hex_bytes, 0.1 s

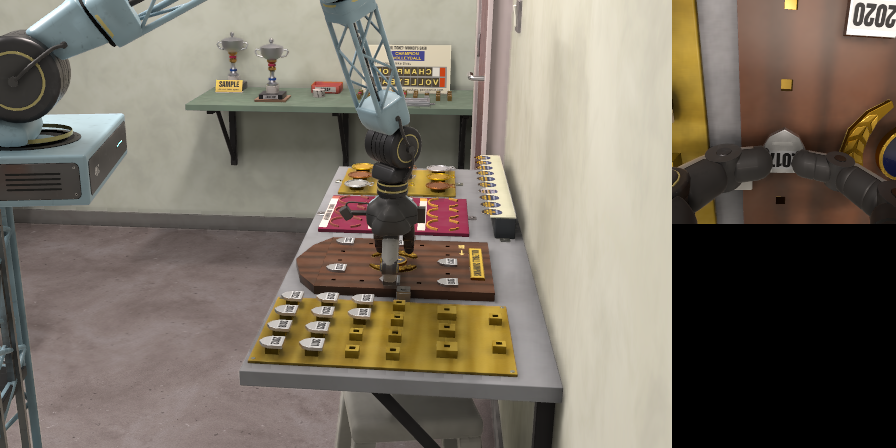R 108 628 1610, 1 100 6, 12 -6 99, 15, tips 0 -21 158, 30 124 157, 0 17 160, -30 125 157. Base. Camera 651, 0 30 95, 100 0 0

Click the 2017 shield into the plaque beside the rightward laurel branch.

800800836800800800E5A8008008008007F380D8008008008007F3800800800800
